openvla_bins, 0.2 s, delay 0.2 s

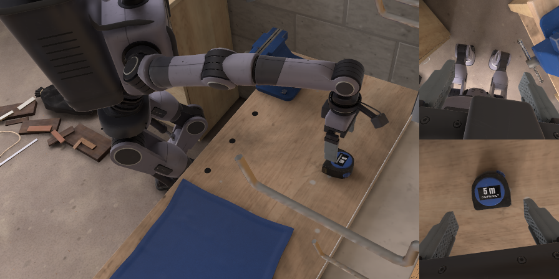R 316 4 1100, 14 64 76, -54 69 -48, 94. L 115 -468 1403, 14 64 75, 16 74 -66, 94. Camera 974, -14 -64 -75

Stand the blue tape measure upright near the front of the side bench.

130 136 137 129 129 130 255 128 128 128 128 128 128 255
